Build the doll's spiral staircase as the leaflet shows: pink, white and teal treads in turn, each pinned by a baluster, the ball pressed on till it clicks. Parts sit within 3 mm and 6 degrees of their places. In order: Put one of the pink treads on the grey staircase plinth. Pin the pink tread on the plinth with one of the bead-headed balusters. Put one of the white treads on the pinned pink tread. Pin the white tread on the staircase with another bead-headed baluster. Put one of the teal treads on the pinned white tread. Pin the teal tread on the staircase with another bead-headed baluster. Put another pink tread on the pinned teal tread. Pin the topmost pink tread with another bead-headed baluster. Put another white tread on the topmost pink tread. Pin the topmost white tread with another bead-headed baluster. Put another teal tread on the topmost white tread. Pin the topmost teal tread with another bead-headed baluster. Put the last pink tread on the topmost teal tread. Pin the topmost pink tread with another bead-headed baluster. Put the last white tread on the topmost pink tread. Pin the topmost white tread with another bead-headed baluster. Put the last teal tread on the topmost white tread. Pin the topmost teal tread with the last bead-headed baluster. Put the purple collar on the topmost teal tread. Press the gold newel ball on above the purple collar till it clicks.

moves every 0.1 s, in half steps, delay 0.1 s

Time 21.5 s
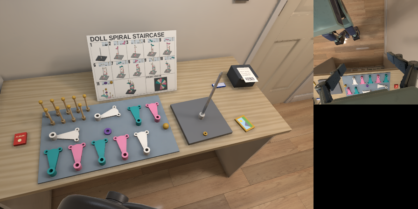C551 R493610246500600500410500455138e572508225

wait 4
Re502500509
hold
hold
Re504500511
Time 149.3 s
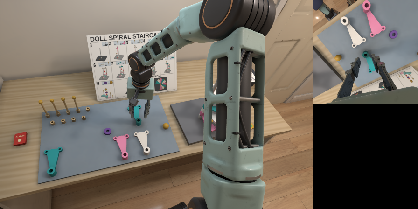C551 R498674375500600500400500497042e535541328

R500504500
hold
hold
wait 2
R500510500
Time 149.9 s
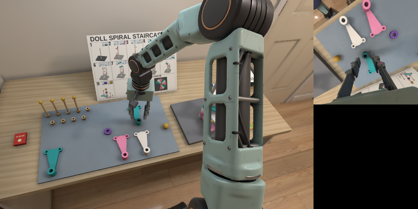C551 R498675375500600500400500497042e535541329

R502520501
R502530501e502522515
R500534500
R500526500
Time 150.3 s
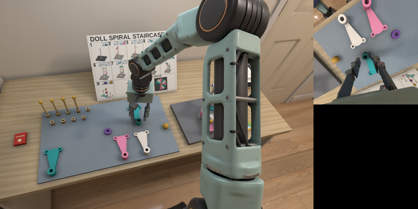C551 R498679375500600500400500497042e535544331

R500514500
R500506500
hold
hold
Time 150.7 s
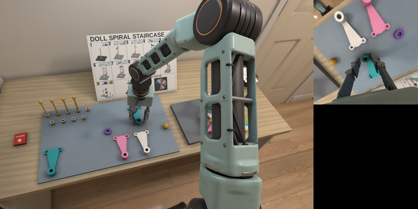C551 R498683375500600500400500498042e534547332

R500500500500500500479
hold
hold
hold
hold
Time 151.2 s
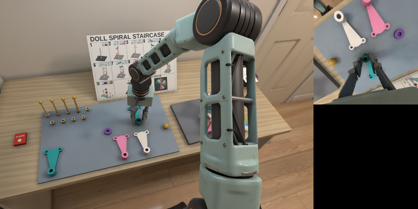C551 R498683375500600500400500497025e534547332

hold
R500500500500500500495
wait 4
R500486500
R502468501
R506442502500502500500
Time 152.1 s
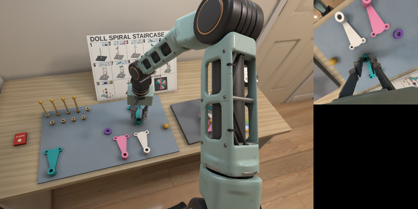C551 R498681375500600501400500498025e534546332

R512418503498504499500
R525398507498506499500
R539388510498508499500
R553388512498512501500e541450445
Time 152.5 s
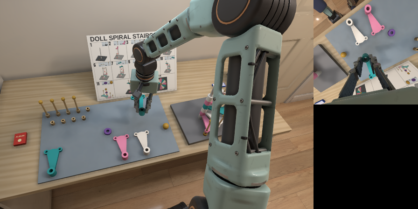C551 R502662376500600500400500501025e538536324

R562394514500516500500e539456446
R572398517500516500500
R576404518498516499500
R584408520498518499500
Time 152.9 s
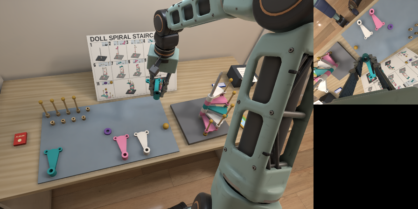C551 R516638379499600501401499512025e546525311

R590414521498518499500
R594418520498518499500
R594420520499518498500
R598422521501516498500
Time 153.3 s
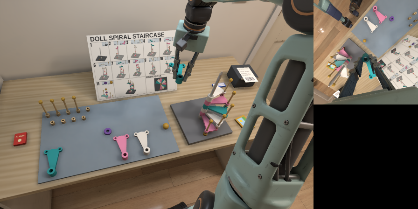C551 R536619383499600500403499526025e551521302

R602428522501516498500
R604440523500518500500e532510504
R604456523498516499500e536516512
R590476519498512499500e529516516
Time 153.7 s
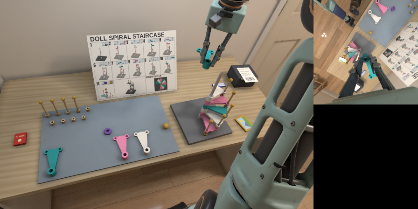C551 R558604387499600500407499538025e556521300

R566492515501510498500e522514512
R537502508
R516506502501504498500
R506504502
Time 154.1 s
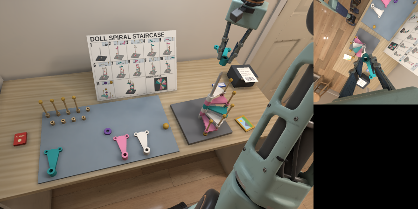C551 R570602390500600500410500543025e561524303

hold
hold
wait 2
R502510492
R505518483
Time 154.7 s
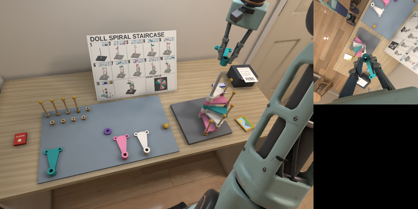C551 R570603390500600500410500544025e561524303

R505524483
R501528488
R500532494
R501532498
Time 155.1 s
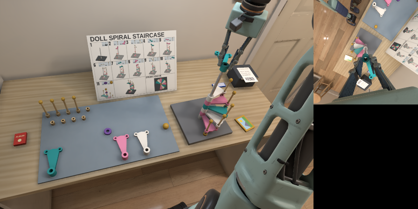C551 R571608387500600500410500544025e562523301

R500536500
R500542500
R500558500
R500570500
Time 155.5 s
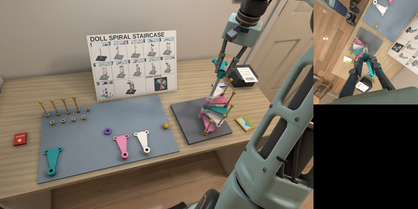C551 R571616386500600500410500544025e562524303

R502578501
R500582500
R500568500e518520519
R500554500
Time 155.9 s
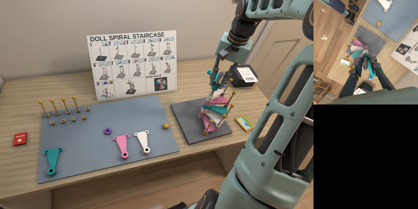C551 R571633387500600500410500544025e564528307

R500534500
R500520500500498500500
hold
hold
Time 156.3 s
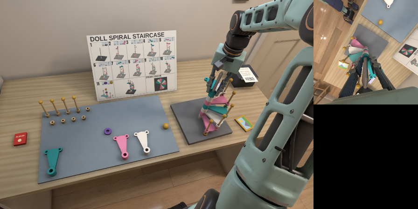C551 R571641387500600500410500544025e567531310

R500502500
hold
hold
hold
R500500500
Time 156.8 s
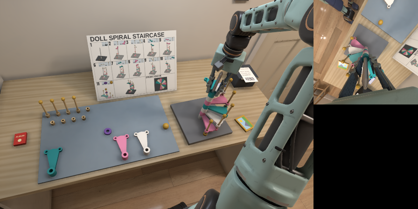C551 R571642387500600500410500543025e567531310

hold
R500500500500500500515
hold
hold
hold
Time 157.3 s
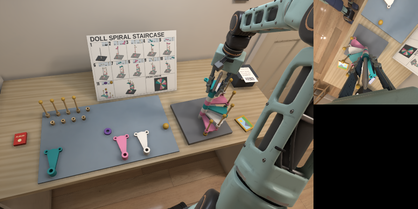C551 R571642387500600500410500543032e567531310

hold
R500488500
R500474500
R502446501
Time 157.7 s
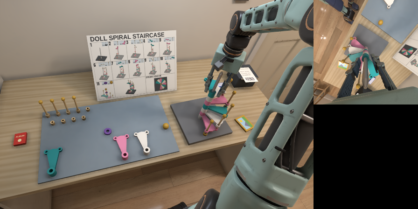C551 R571641387500600500410500543040e567530310

R501418502
R499392502
R496384501500500500490
R473398499500502500500
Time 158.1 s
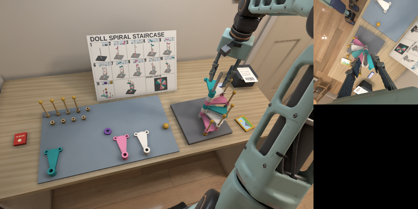C551 R571627387500600500410500543040e564525304

R446420500
R413464500498502499500e472490495
R388500500
R379526497498504499500
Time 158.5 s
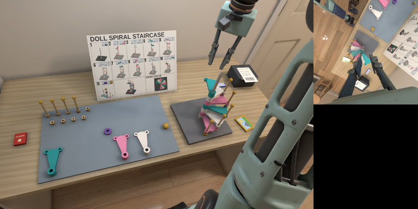C551 R560607387500600501410500544030e557521301

R379536497
R381542498499502502500
R383542498501504502500
R381542498e470512527
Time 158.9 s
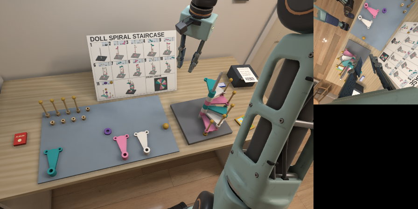C551 R533614386501600500411501546030e549521304

R381542496499502502500
R383542498499502502500
R381542498500504500500
R383542498
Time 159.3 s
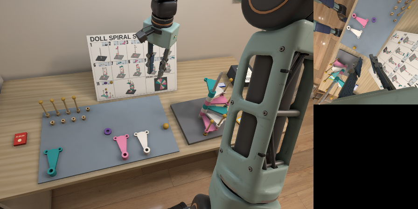C551 R507623386500600499413500548030e541525311

R385542499501502502500
R383540496501502502500e448536534
R383540496502504501500e441542534
R383542498
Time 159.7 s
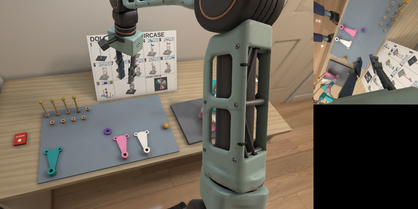C551 R481633386500600499414501551030e528532320

R383542498501502502500
R385542499501504502500
R385542499
R386544499502502501500
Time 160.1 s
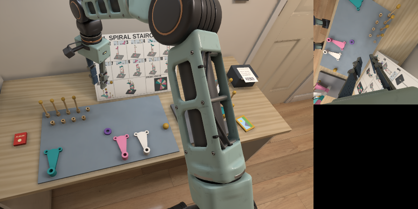C551 R455642386500600499415501553030e512544326

R397544500502502501500
R422542498
R451536499501502502500
R475526502
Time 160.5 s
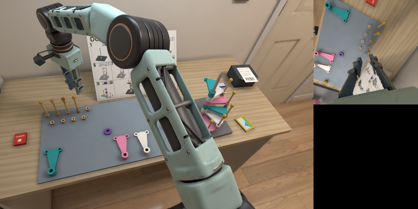C551 R432652385501600499416501554030e494560328

R491518502
hold
R502502501
hold
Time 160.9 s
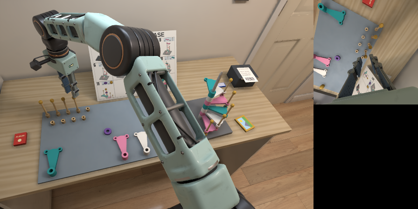C551 R429656385500600500416500555030e492564329

hold
hold
R499510502
R499522502
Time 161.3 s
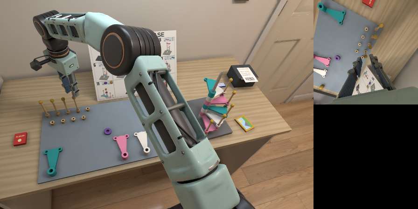C551 R429656385500600500416500555030e492563329

R502532501e501516511
R502536499
R502530501
R500516500
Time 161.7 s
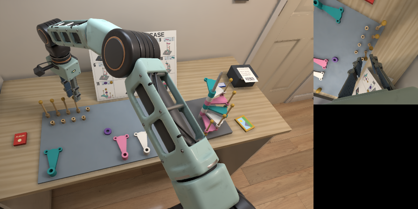C551 R429663385500600500416500555030e492566330

hold
R500502500
hold
R500500500500500500479
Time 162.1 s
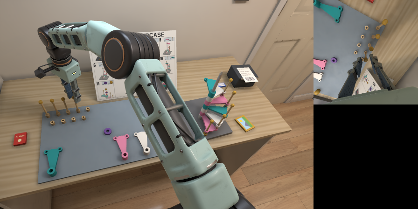C551 R429665385500600500416500555030e492567330

hold
hold
hold
hold
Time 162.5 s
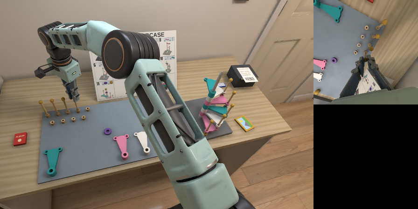C551 R429664385500600500416500555013e492567330

hold
R500500500500500500496
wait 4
R500488500
R502472501
R516450502
R536436505
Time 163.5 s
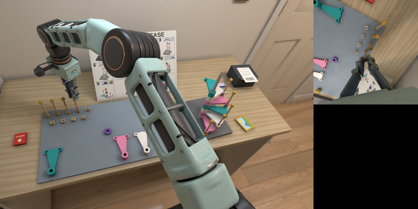C551 R429662386500600500416500555013e492566330

R568438509500498500500
R597446515498496499500
R615456518e583442499
R617464518498498499500e582450497
